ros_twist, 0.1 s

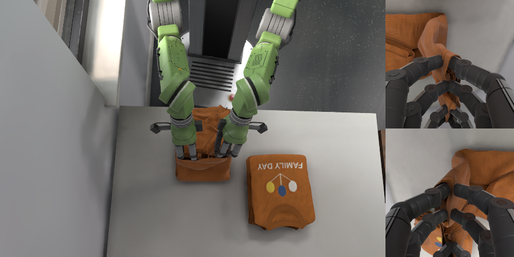R 597 -24 171, 42 16 -89, -87 -18 -45, 0, tips 19 -5 146, 18 11 146, -18 6 148, -18 -10 148. L 576 81 170, 48 -15 -86, 87 18 45, 0, tips 19 2 146, 18 -14 146, -18 -6 148, -18 4 148. Base. Camera 779 22 1203, -24 -4 -97, -17 99 0

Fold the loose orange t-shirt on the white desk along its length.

right_twist: {linear: {x: -0.069, y: -0.014, z: -0.043}, angular: {x: 0.02, y: -0.07, z: 0.00}}
right_gripper: {position: 0.000}
right_thumb: {thumb_x: 0.000, thumb_y: 0.000, thumb_z: 0.000}
right_index: {index_x: 0.000, index_y: 0.000, index_z: 0.000}
right_middle: {middle_x: 0.000, middle_y: 0.000, middle_z: 0.000}
right_ring: {ring_x: 0.000, ring_y: 0.000, ring_z: 0.000}
left_twist: {linear: {x: -0.074, y: -0.014, z: -0.046}, angular: {x: 0.02, y: -0.07, z: 0.00}}
left_gripper: {position: 0.000}
left_thumb: {thumb_x: 0.000, thumb_y: 0.000, thumb_z: 0.000}
left_index: {index_x: 0.000, index_y: 0.000, index_z: 0.000}
left_middle: {middle_x: 0.000, middle_y: 0.000, middle_z: 0.000}
left_ring: {ring_x: 0.000, ring_y: 0.000, ring_z: 0.000}
cmd_vel: {linear: {x: 0.000, y: 0.000}, angular: {z: 0.00}}
